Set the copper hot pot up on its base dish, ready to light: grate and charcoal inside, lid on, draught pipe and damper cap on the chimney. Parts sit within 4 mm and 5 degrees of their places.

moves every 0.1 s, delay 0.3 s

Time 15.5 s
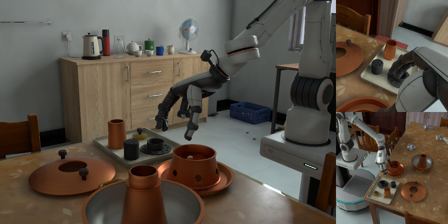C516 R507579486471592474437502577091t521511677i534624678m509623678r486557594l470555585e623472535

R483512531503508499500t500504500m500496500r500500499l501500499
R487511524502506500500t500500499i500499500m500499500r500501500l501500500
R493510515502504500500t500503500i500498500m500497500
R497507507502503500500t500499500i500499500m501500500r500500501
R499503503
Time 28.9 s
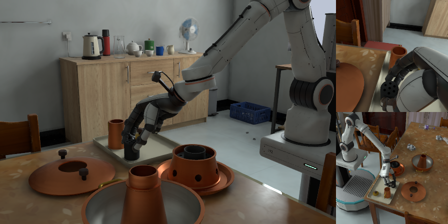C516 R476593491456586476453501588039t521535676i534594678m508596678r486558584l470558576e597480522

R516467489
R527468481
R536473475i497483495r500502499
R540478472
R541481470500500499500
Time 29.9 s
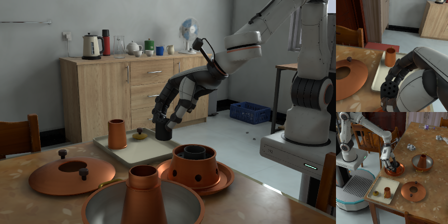C516 R503570472455586477454500589039t521535676i534595678m508596678r486561580l469559572e616474527

R525501482
R514505490
R505506497
R502504500500499499500
R501501500
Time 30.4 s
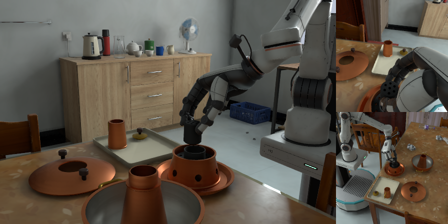C516 R521568459455586477454500589039t521535676i534595678m508596678r486561580l469559572e621474527

R500500501500500499500
hold
hold
R501504500
R501510499
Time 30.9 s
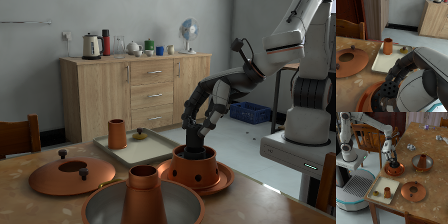C516 R522570459457587477453500588039t521535676i534595678m508596678r486561580l469559572e620474526

R501516500501500500500
R500518501
R500515501
R500509501
R501504501
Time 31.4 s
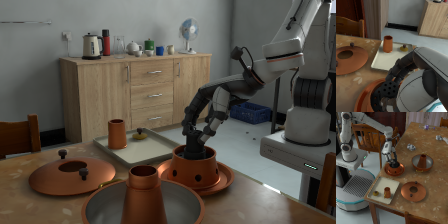C516 R522575458457587477453500588039t521535676i534595678m508596678r486561580l469559572e619474524

hold
R500501501
hold
Rt503523495i498487497m500490497
Rt501508499i499495499m500497499
R500500501t500499500i500501500m500501500
Ri500501500
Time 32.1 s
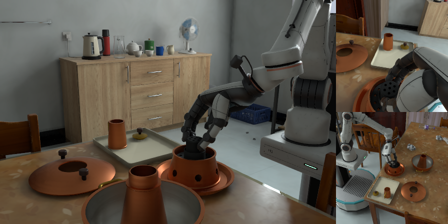C516 R522578458456587477453500588039t521535676i534595678m508596677r486561580l469559572e618475522

Rt500499500i500502500m500502500
Rt500498500i500502500m500502500
Rt500495500i500507500m500506500r500499502l500499502
Rt500492499i500510499m500508500r500500505
Rt500495500i500507499r500497508l501497507
R501495501t500498500r500498505l501499504
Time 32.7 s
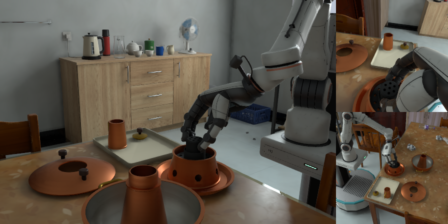C516 R522579458457587477453500588045t521532677i534597679m508598678r486561580l469559572e618475522

R501487500r500496506l501498507
R500479499t500501500r500498505l501499506
R498472497500499501500
R495472490500498501500t500495500i500505500m500505500r500500503
R489479477499497500500t500489500i500511500m500511500r500501502l500500501
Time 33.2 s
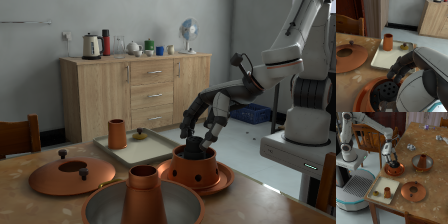C516 R522576458457587477453500588059t521526677i534606678m508606678r486558588l469557579e619474523

R484485465499496500500t500488500i500512500m500512500
R481489459500496500500
R480490456499495500500
R479491455499495501500
R479491454499494501500
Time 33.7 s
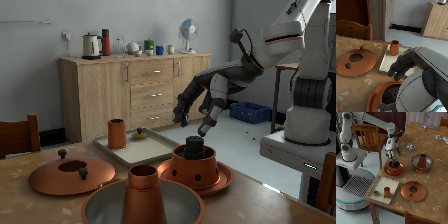C516 R517563446458587475449500586080t521516677i534617678m509617678r486557593l469556584e615476517

R479492454498494501500
R479493454498494501500
R479494454498494501500
R480495455498494501500
R481496457498494501500
